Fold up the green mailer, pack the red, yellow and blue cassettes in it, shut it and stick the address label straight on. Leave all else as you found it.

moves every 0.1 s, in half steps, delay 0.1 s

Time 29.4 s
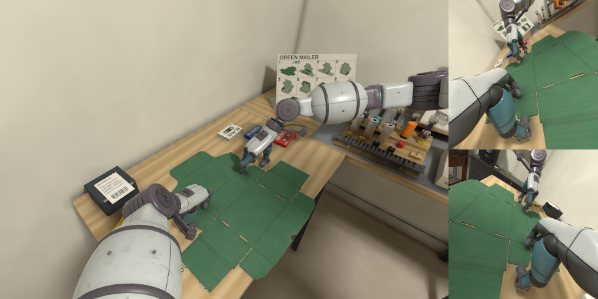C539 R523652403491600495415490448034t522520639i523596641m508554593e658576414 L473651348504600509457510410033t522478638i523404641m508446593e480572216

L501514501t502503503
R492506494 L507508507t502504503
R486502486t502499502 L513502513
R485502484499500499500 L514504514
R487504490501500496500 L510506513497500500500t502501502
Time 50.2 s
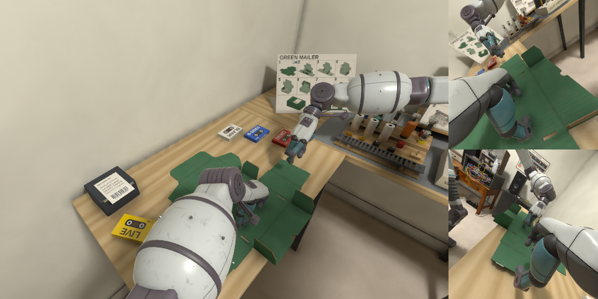C539 R561640403484597482435475428035t523520640i523596641m508554593e683565396 L515651351499600500433499426035t523480639i523403641m508446593e468577227

R508500511 L508500511 B499507500
R506500509 L507500507 B500505500
L504502504
hold
Lt499500500
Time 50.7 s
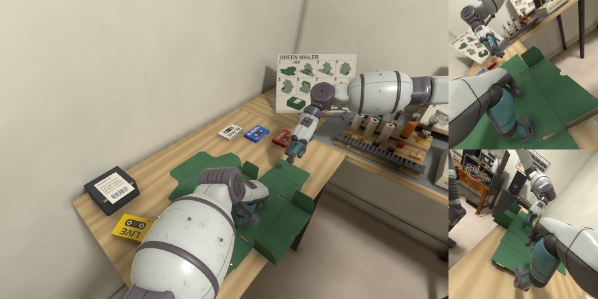C539 R561640403484597482435476428035t523520640i523596641m508554593e682564393 L515651350499600500433499426035t524480640i523403641m508446593e467577227

hold
R501500501
Lt498500500
hold
Lt498500500
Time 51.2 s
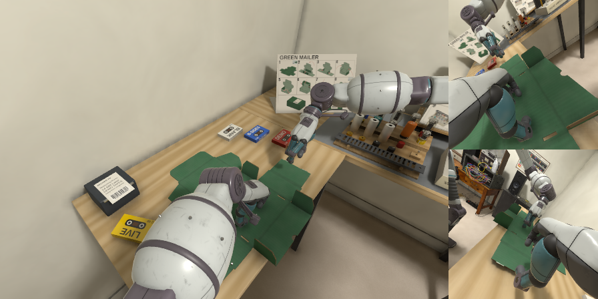C539 R561640403484597482435476428035t523520640i523596641m508554593e682564393 L515651351499600500433499426035t523480640i523403641m508446593e467577227

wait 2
R500518497504500496500 L500502500
R497536494509500492500 L500506500t499500500
R496540493507500493500 L500508500
R497532497507500496500 L500510500
R499528499 L501512499i500501501
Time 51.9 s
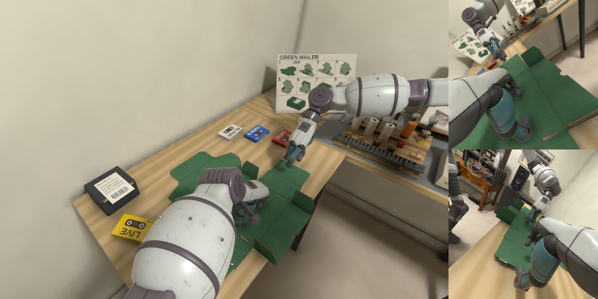C539 R561646402488598486434481427035t523520640i523596641m508554593e681565393 L515651351499600500433499426035t522480639i523403641m508446593e467577227

R499526499503500497500 L501514499
R499524499 L501516499
R497518500501500499500 L501520499500500497500t500500501
R497512500
hold
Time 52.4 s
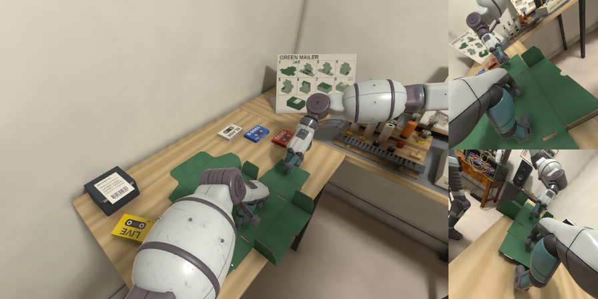C539 R561652402490599488434484427035t524520639i523596641m508554593e679568393 L515651351500600500433500425035t521480639i523403641m508446593e467578227

Rt499500501
hold
hold
R492506494
R485506487 Li500501501
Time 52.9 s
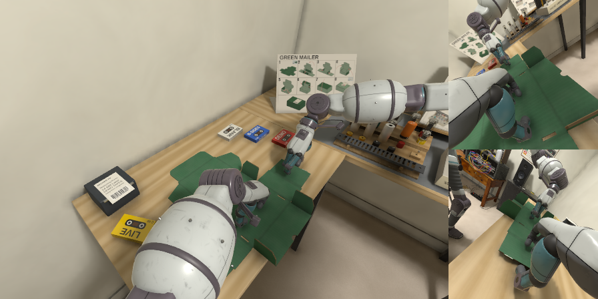C539 R561652402490599489434485426035t523520639i523596641m508554593e679568393 L515651350500600500434500425035t521480639i523403641m508446593e467578227

R482506484 Lt501499501
R486504489497500503500
R490494493486500511500t500501501e501506499
R496482499476498521500e507510493
R499474501470498527500t500504499e510518490
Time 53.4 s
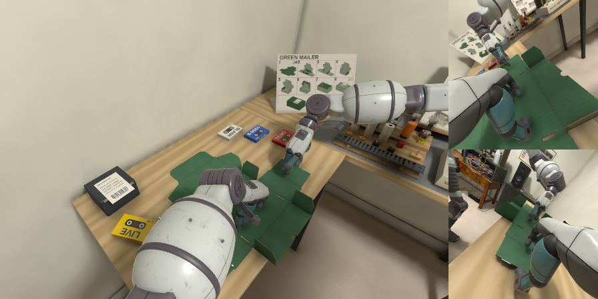C539 R559650400486598484434479428039t523516641i523596641m508554593e679568393 L515651351500600500434500425035t521480639i523404641m508446593e467578227

R497466500469500528500t500505498e509522489
R497466497467500527500t500506498e504524490 Lt501498501
R493460496469500528500
R489458491470500527500t500504499
R486452489470498527500e496536484
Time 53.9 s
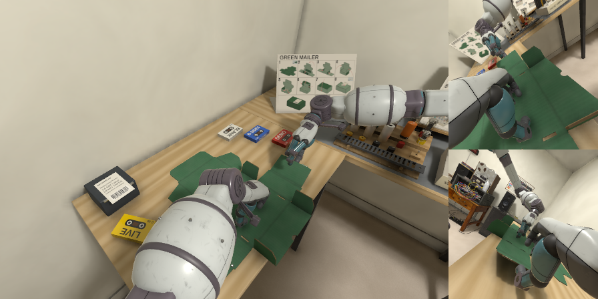C539 R558640399464584460444446437034t523521639i523596641m508554593e681572390 L515651351500600500434500425035t521480639i523404641m508446593e467578227

R480442483470498527500e496548479
R476436476470500524500e496556473
R469430466473500521500t501500500e496566467
R459426459477500520500e489572463
R450438446e481576460
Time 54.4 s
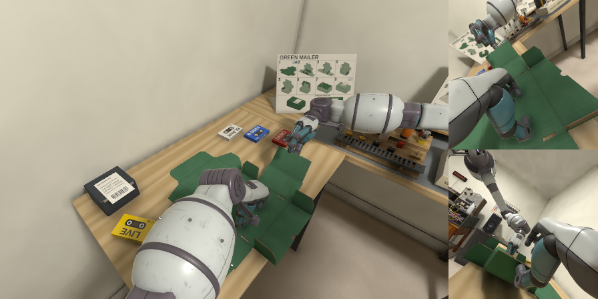C539 R551623392448564443457423453034t523521639i523596641m508554593e681584385 L515651351500600500433500425035t521480640i523404642m508446593e467578227

R442448439494500506500t501500500e475568463 Lt501498500
R441464434t500500501e473550473
R442478439e475530486
R452490449e477518494 Lt501498501
R468500459500500500500e487512496
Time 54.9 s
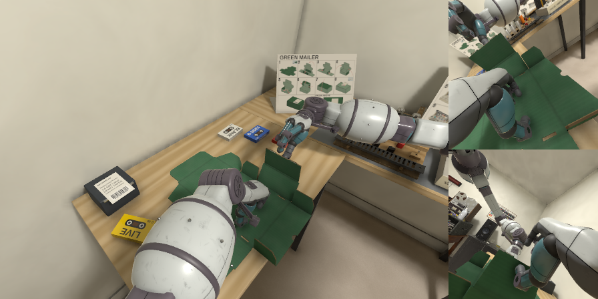C539 R537612376447560440460420456035t523520640i523596641m508554593e675598377 L515651351500600501433500425034t522479639i523404641m508446593e467578227

R509502475506500494500e523488503
R550500488514500489500e561458510
R581502491521500482500e588430515 Li501500500
R592510485526500478500t500500499e596416515 Li501500500
R591516475527500476500e593408512 Li500499500
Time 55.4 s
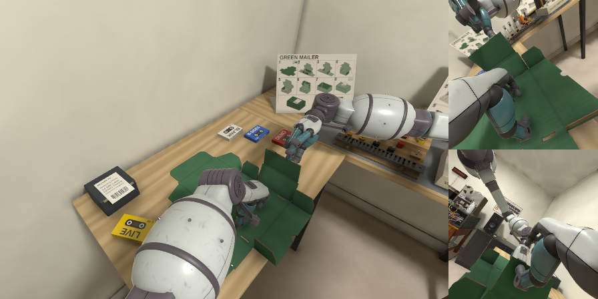C539 R547613370453571448453430447034t523520640i523596641m508554593e684592379 L515651351500600501433500425034t522479639i523404641m508446593e467578227

R581524468527500473500t500499499
R547536468526500475500
R513552470524498476500t500499500 Li500500501
R492560472523498478500 Lt501499501
R487558473526500478500
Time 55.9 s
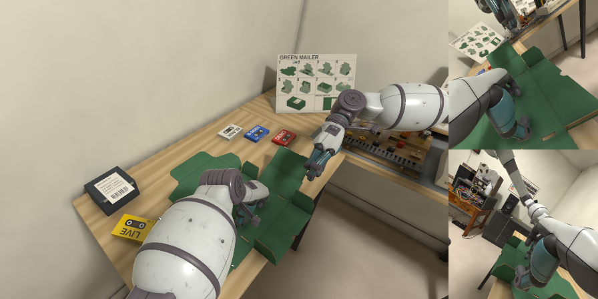C539 R561623362471590467440456433035t523520639i523596641m508554593e699574381 L515652350500600500434500425034t521479639i523403641m508446593e467578227

R490558473526500478500
R492554472524500479500
R493544479519500485500
R494532486514500489500
R497518494507500493500
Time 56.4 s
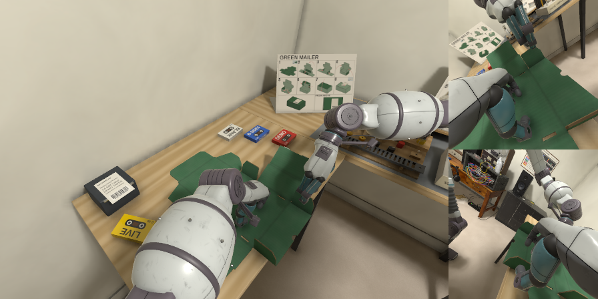C539 R559637356488598486434482427035t523520639i523596641m508554593e692577383 L515652351500600500433500425034t521479639i523404641m508446593e467578227

R497506500
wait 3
Lt500499501
R500504503
Li499500502
R500502503
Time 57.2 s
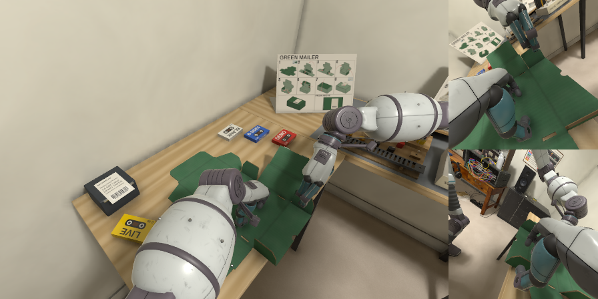C539 R559638356490599488434485426035t523520639i523596641m508554593e691578384 L515652351500600500433500425034t521479639i523404641m508446593e467578227

hold
hold
R500516503t500503497i500498497e499498501
R499530504t501506494i502495494 Lt500498501
R497536503
R497536500i501496497 Li500499501
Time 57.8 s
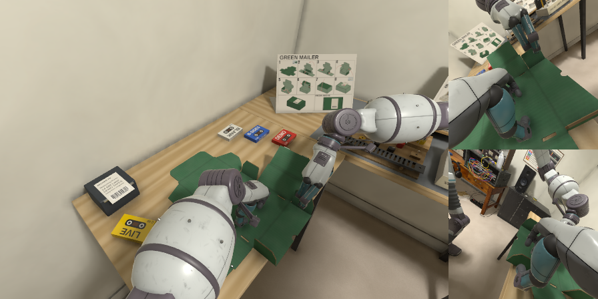C539 R559641356490599488434485426031t524522637i524593638m508554593e691578384 L515651351500600501434501425034t521480639i523404642m508446593e467578227

R497530500t500502499i500496499
R497524500i500495500
R497516500t500502500i501495500
R497510500t500503500i500495500
Rt500505500i500495500 Li499498500
